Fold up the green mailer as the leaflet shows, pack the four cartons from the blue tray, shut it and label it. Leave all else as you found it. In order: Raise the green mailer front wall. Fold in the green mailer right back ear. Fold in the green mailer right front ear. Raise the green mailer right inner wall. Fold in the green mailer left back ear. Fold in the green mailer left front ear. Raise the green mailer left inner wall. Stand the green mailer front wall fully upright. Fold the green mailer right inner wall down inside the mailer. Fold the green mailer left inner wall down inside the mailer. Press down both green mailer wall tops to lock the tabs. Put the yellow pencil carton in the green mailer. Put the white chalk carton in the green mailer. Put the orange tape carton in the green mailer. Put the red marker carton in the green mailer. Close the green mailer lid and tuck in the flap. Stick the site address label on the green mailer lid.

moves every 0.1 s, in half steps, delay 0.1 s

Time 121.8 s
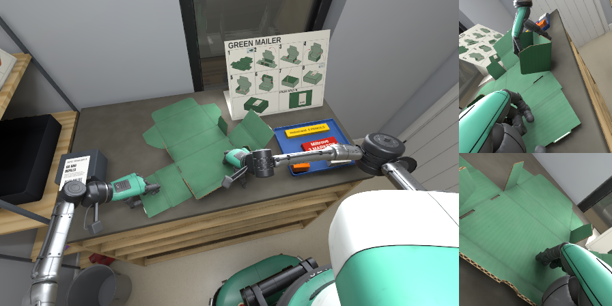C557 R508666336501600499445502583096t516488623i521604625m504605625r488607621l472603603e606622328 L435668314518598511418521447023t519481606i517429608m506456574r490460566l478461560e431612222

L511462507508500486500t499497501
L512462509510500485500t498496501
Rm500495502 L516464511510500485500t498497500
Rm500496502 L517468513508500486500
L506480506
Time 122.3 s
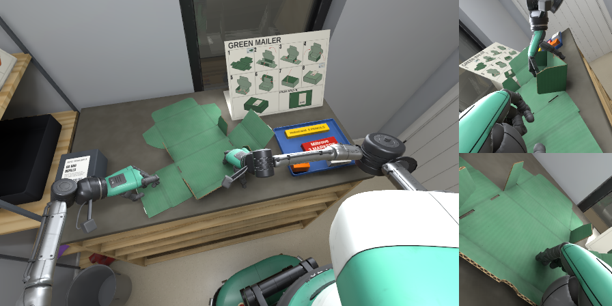C557 R508666336501600499445502583096t516488623i521604625m504606626r488607621l472603603e606622328 L440658316530594519421535450019t517477606i517429608m506456574r490460566l478461560e431611221

L491494496500500500500
L469524484495500508500
Rm500496501 L458556476491500512500
L472570484489500513500
L492564498493500511500
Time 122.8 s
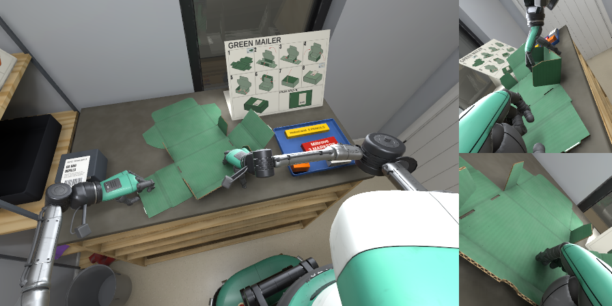C557 R508666336501600499445502583096t516488623i521604625m504606625r488607621l472603603e606622328 L433666312524596515419528448019t517477606i517429608m506456574r490460566l478461560e431613221

Rm501497501 L517540513e502504511
L531510521501500497500
L532474523509500488500t500498500
R501516497493500497500 L532450523514500477500t500496499
L531434521516502472500
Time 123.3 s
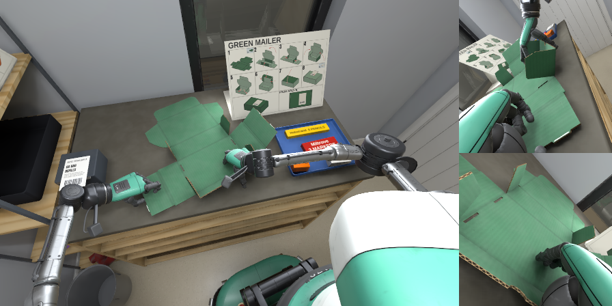C557 R509666337501600499446502584096t516488623i521604625m501606625r488607621l472603603e606622328 L438666316529594519421534449023t517481608i517429608m506456574r490460566l478461560e431613222

Rm504497502 L532432518516502472500t500494498
Rm504497502 L523456514512500481500t500494498
Rm504497502
Rm504497502
L499500503t500501501
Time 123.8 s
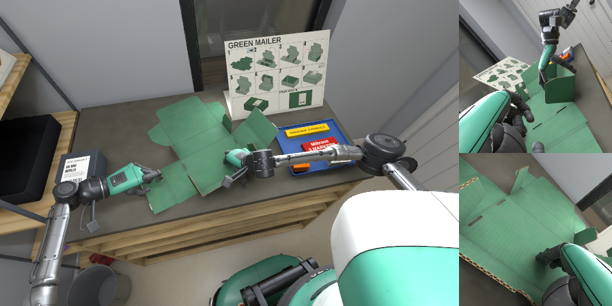C557 R509666337501600499446501584096t516488623i521604625m504606625r488607621l472603603e606622328 L443656319541588526426548453017t517475606i517429608m506456574r490460566l478461560e432614221

Lt500502501
hold
L498500501
L500498500
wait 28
Rm504498501
hold
hold
Rm503498502
hold
hold
hold
L497502502
